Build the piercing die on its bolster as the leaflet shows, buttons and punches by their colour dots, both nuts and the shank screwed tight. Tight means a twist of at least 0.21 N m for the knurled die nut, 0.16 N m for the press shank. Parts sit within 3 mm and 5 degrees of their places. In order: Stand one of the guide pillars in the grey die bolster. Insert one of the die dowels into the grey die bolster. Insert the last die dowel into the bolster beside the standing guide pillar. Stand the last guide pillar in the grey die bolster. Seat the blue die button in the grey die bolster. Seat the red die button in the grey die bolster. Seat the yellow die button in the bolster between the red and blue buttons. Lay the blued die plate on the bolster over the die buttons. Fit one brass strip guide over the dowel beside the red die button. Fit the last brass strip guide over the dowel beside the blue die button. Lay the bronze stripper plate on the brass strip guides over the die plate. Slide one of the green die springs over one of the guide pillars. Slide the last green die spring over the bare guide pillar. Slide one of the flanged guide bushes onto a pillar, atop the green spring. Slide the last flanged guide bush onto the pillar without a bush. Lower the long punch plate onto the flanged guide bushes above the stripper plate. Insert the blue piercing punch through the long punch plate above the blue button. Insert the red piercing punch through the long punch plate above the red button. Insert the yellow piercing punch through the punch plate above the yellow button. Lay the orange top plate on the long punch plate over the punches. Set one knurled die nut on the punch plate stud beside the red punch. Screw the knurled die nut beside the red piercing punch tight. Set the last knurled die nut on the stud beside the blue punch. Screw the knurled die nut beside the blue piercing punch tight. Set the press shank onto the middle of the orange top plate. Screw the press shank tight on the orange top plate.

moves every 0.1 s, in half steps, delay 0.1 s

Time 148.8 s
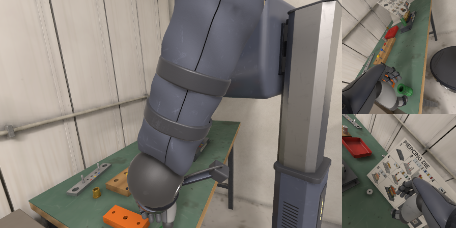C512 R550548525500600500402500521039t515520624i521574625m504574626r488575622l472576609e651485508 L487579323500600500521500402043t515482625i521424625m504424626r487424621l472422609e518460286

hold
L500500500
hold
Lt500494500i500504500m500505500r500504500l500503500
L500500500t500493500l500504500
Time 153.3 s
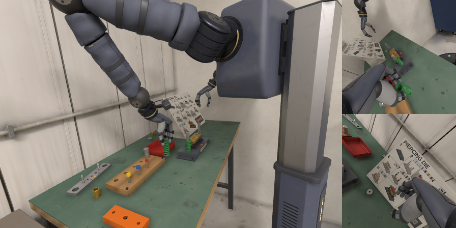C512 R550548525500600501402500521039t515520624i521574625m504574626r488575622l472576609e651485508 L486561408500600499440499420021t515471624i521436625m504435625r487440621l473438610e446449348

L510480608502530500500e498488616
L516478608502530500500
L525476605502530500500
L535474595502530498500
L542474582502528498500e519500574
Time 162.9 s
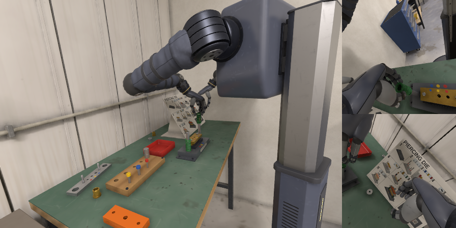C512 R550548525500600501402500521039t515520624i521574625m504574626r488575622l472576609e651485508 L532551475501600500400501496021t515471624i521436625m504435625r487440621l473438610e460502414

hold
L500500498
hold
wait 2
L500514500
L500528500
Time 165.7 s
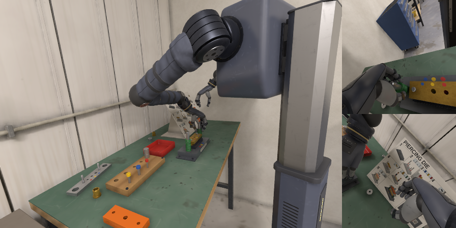C512 R550548525500600501402500521039t515520624i521574625m504574626r488575622l472576609e651485508 L532575475501600500400501496022t515472625i522436625m503435625r487440621l473438610e465514412

Lt500503500i500497500m500497500r500497500l500497500
Lt500503500i500496500m500496500r500495500l500495500
Lt500507500i500492500m500492500r500489500l501490500
Lr500489500l500489500
Ll500491500
Li499498500r500496500
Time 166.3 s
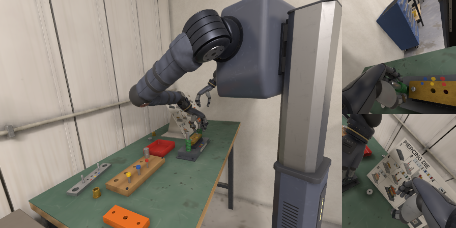C512 R550548525500600501402500521039t515520624i521574625m504574626r488575622l472576609e651485508 L532575475501600500400501496036t515479625i522428625m503427626r487430621l473428610e465514412

hold
Lm501500500
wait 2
R500498500 L500498500
Re502500500 Le497500504
R500498500e502508500 L500498500e495506505
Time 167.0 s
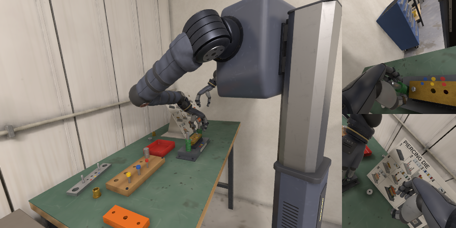C512 R550548525500600501402500521039t515520624i521574625m504574626r488575622l472576609e651485508 L532575475501600500400501496040t515481625i521426625m504426626r487426621l473424610e465514412

Re504518499 Le493514505
Re504522499 L500498500e493518505
Re504524499 Le493518505
Re502526498 Le493520505
Re502526500 Le495520505
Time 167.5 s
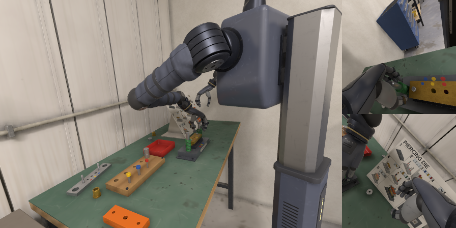C512 R550548525500600501402500521039t515520624i521574625m504574626r488575622l472576609e652490508 L532575475501600500400501496040t515481625i521426625m504426626r487426621l473424610e463517413

Re502526500 L500500500e495518505
R500500500e502520500 Le497514504
Re500516500 Le497512504
hold
hold
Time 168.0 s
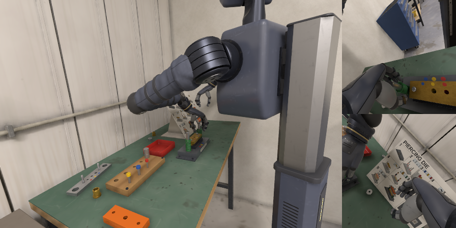C512 R550548525500600501402500521039t515520624i521574625m504574626r488575622l472576609e652496508 L532575475501600500400501496040t515481625i521426625m504426626r487426621l473424610e462521414

hold
hold
hold
L500478500t500499500r500501500l500501500
L500452500i500501500m500501500
L498424500500490502500
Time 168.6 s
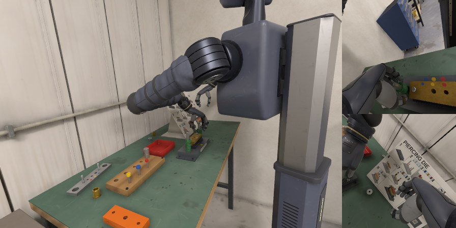C512 R550548525500600501402500521039t515520624i521574625m504574626r488575622l472576609e652496508 L532573475501600500400501496040t515480625i521426625m504426626r487426621l473424610e461521414

L496408501500480500500
L493398503500476500500
L490392508498476500500
L481392512498474500500
L474396517500474500500
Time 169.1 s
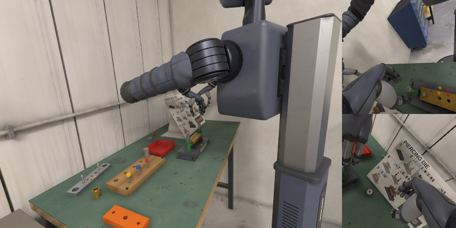C512 R550548525500600501402500521039t515520624i521574625m504574626r488575622l472576609e652496508 L531548476500600500402500479038t515480625i521427625m504427626r487427621l473425610e456508414

L462404525500474500500
L450414534498474500500
L433434545500474500500
L421456555500474500500
L412478561500474500500
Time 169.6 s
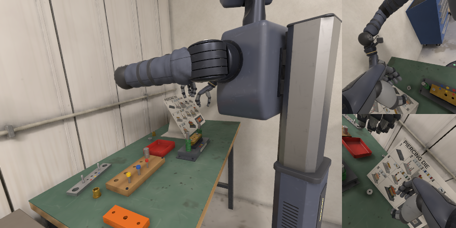C512 R550548525500600501402500521039t515520624i521574625m504574626r488575622l472576609e652496508 L519524484500600500410500456038t515480625i521427625m504427626r487427621l473425610e453494412

L410494561500476500500
L410500561500474500500
L409500563502474502500
L409500563502474502500
L410502561500474502500
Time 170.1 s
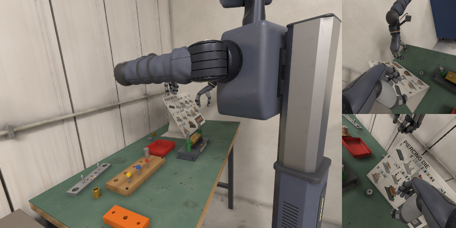C512 R550548525500600501402500521039t515520624i521574625m504574626r488575622l472576609e652496508 L494521500501600499424500435038t515480625i521427625m504427626r487427621l473425610e454491413

L410514559500474502500
L414528558502474500500
L426552552502474500500
L440576543502474502500
L457596532502474502500
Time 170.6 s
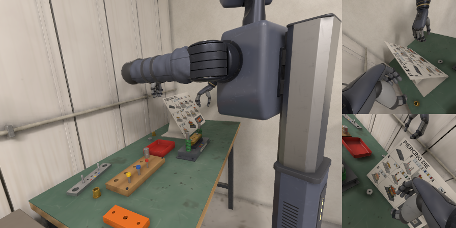C512 R550548525500600501402500521039t515520624i521574625m504574626r488575622l472576609e652496508 L470527516501600499442500418038t515480625i521427625m504427626r487427621l473425610e459491421

L466604524502476502500
L476608515500474502500
L483610511500474502500
L490612508502474500500
L494610507502474500500
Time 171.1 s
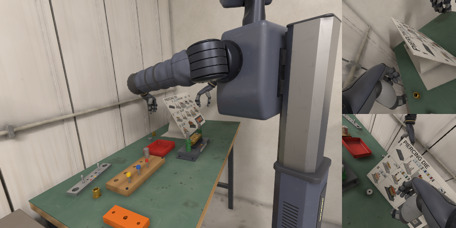C512 R550548525500600501402500521039t515520624i521574625m504574626r488575622l472576609e652496508 L461554522501600499464499407038t515480625i521427625m504427626r487427621l473425610e462503423

L497600505502478500500
L497588504500480502500
L500570500500484502500
L500550500502488500500
L498526500
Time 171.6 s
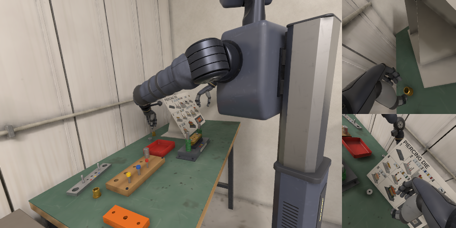C512 R550548525500600501402500521039t515520624i521574625m504574626r488575622l472576609e652496508 L460580523501600499483499401038t515480625i521427625m504427626r487427621l473425610e467515424

L500508500500498500500
hold
hold
L502514500
L500530500
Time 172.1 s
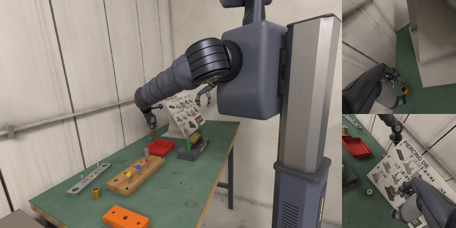C512 R550548525500600501402500521039t515520624i521574625m504574626r488575622l472576609e652496508 L460583523501600500486500401038t515480625i521427625m504427626r487427621l473425610e468517424

L500534500502500502500
L500526500
L500514498
hold
hold
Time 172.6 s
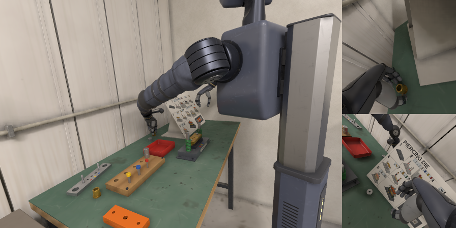C512 R550548525500600501402500521039t515520624i521574625m504574626r488575622l472576609e652496508 L460590523500600500486500401038t515480625i521427625m504427626r487427621l473425610e471520425

L500500500
Lt500496500i500504500m500505500r500504500l500502500
Lt500495500l500503500
Lt500495500i500505500m500506500r500504500
Lt500495500i500505500m500506500r500504500l500503500
Lt500495500i500505500m500505500r500504500l500504500
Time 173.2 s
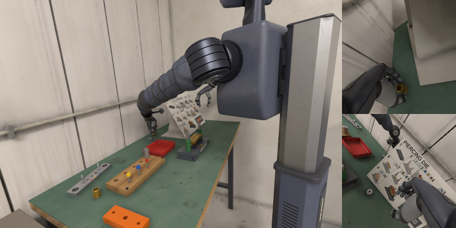C512 R550548525500600501402500521039t515520624i521574625m504574626r488575622l472576609e652496508 L460590523499600500486500401029t515475625i521431625m504432626r487430621l473427610e471520425

Lt500495500i500505500m500506500r500504500
Lt500495500i500505500m500506500r500504500l500505500
Lt500496500i500505500m500503500r500504500l500505500
Lt500501500i500505500m500500499r500504500l500506500
Lt500496499i500501500m500503499r500508500l500509500
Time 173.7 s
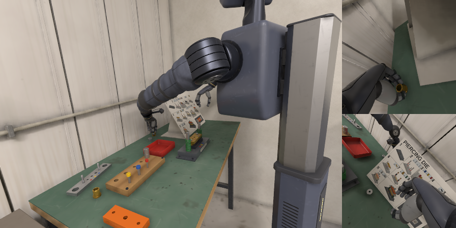C512 R550548525500600501402500521039t515520624i521574625m504574626r488575622l472576609e652496508 L460590523499600500486500401018t515471625i521438626m504438626r487437621l473433610e471520425

Lt500491498i500502499m500504499
Lt501489497i500502499m500504499
Li500503498
Li500505498m500505498r500501500l500501499
Lt500491498
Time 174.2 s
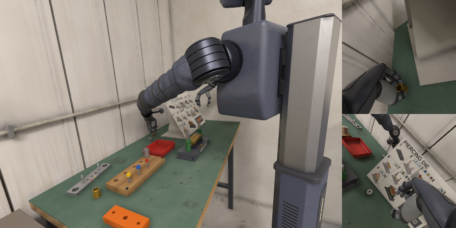C512 R550548525500600501402500521039t515520624i521574625m504574626r488575622l472576609e652496508 L460590523499600500486500401016t516469624i521438625m504438626r487445621l472442610e471520425

Ll500501500
hold
L500498500
L500482500
L500462500500504500500
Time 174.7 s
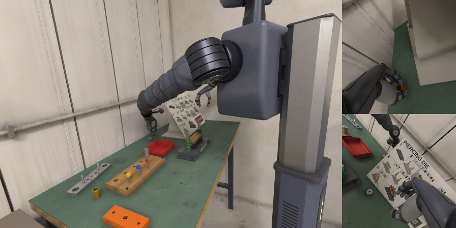C512 R550548525500600501402500521039t515520624i521574625m504574626r488575622l472576609e652496508 L460590523499600500486500401016t516469625i521439625m504439626r487445621l472443609e471520425

L500438500500510500500
L500420498500512498500
L503406496500516498500
L505398495498518500500
L509394496498518500500
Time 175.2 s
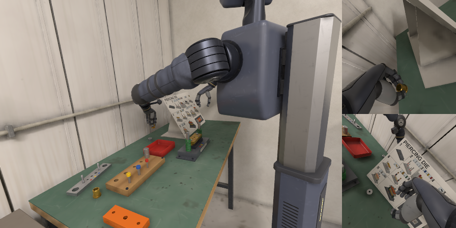C512 R550548525500600500402500521039t515520624i521574625m504574626r488575622l472576609e652496508 L460575523500600500479500402016t516469625i521439625m504439626r487445621l472444609e464512422

L509394494500518500500t499489497i499505499
L514396493500520500500t500488496i499506498m500506498
L515396489500518500500
L521398486498518500500
L526400481498518500500t500489497i500506499m501506498
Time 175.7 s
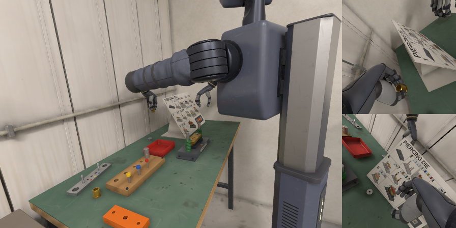C512 R550548525500600500402500521039t515520624i521574625m504574626r488575622l472576609e652496508 L463544521499600500461500408015t515469624i521439625m503439626r487445621l472444609e460499421

L538404475500520498500t500488497
L548414467500520498500t500489498
L560434457498518500500t500488497i499507498
L574456450498518500500
L583478444500518500500
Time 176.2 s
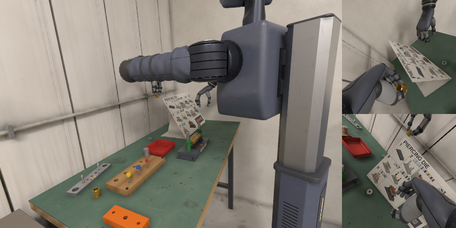C512 R550548525500600500402500521039t515520624i521574625m504574626r488575622l472576609e652496508 L475520513500600500445500417015t515469625i521439626m504439626r487445621l472444609e457488418

L586492440500518500500i500506498
L588500441498518498500
L588502441498518498500
L588502441498518498500
L588502441498520500500
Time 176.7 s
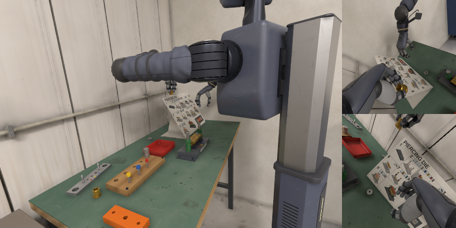C512 R550548525500600500402500521039t515520624i521574625m504574626r488575622l472576609e652496508 L498517498499600500431500427015t515469625i521439626m504439626r487445621l472444609e452488411

L588506441498520500500
L586514442500518498500
L578534447500518498500
L569554453498518500500
L555574462498518500500t500490497
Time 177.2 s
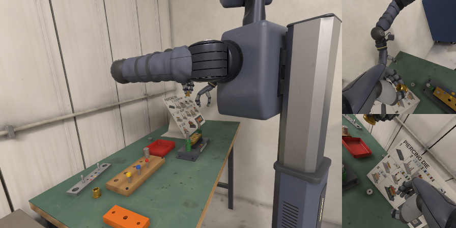C512 R550548525500600500402500521039t515520624i521574625m504574626r488575622l472576609e652496508 L522521482500600500420500440015t515469625i521439626m504439626r487445621l472444609e452490410

L543588472500518498500t500491498i499504499m500505498
L529594479500518498500
L517594485500518500500
L509584494500516500500t500490497i500505498
L505570497500512500500
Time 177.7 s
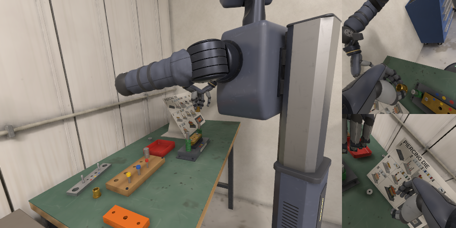C512 R550548525500600501402500521039t515520624i521574625m504574626r488575622l472576609e652496508 L532544475500600500411500455016t515469625i520439626m504439626r487445621l472444609e453503412

L502552498500508500500t499491497
L500538498500506500500
L500518500
L500504500t500491498
hold
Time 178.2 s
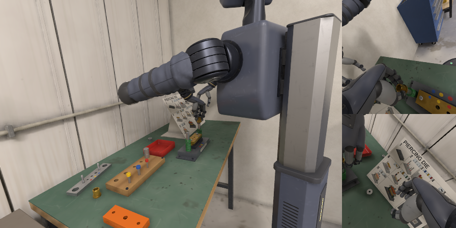C512 R550548525500600501402500521039t515520624i521574625m504574626r488575622l472576609e652496508 L533557475500600500407500462016t515469624i521439625m504439626r487445621l472444609e455511411

hold
L500500500
L500502502
L500504502
L500506500
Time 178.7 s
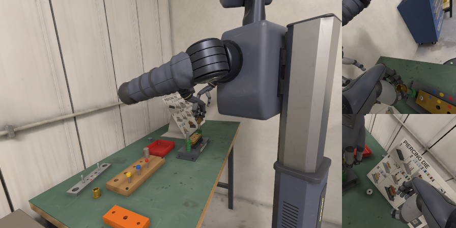C512 R550548525500600501402500521039t515520624i521574625m504574626r488575622l472576609e652496508 L533558475500600500408500462016t514469625i521439625m504439626r487445621l472444609e455511411

L500508500
L498508500
hold
L500502498
hold
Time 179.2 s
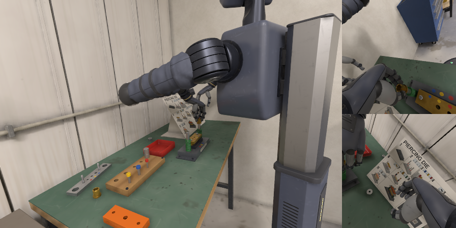C512 R550548525500600501402500521039t515520624i521574625m504574626r488575622l472576609e652496508 L533559475500600500408500462016t514469625i521439625m504439626r487445621l472444609e455512411

hold
L500512500
L500526500
L500532500
L500528500
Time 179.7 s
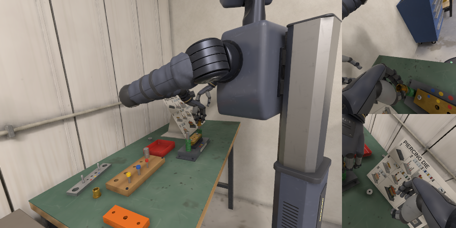C512 R550548525500600501402500521039t515520624i521574625m504574626r488575622l472576609e652496508 L533563475500600500408500462016t514469625i521439625m504439626r487445621l472444609e456513411

L500520500
L500512500
L500506500
L500506498
Lt501491498m501505498
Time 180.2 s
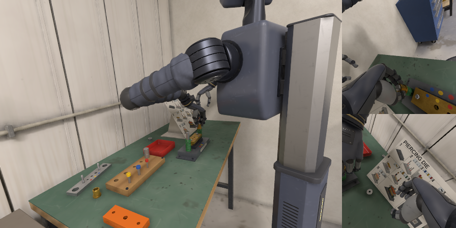C512 R550548525500600501402500521039t515520624i521574625m504574626r488575622l472576609e652496508 L533568475500600500408500462016t514469625i521439625m504439626r487445621l472444609e456516410

hold
hold
L498502500t501493498i500503499m500504498
L496502499t500497500i500501500m500501500
Lt500501500i500499500m500499500r500499500l500499500
Lt500502500i500498500m500498500r500497500l500497500
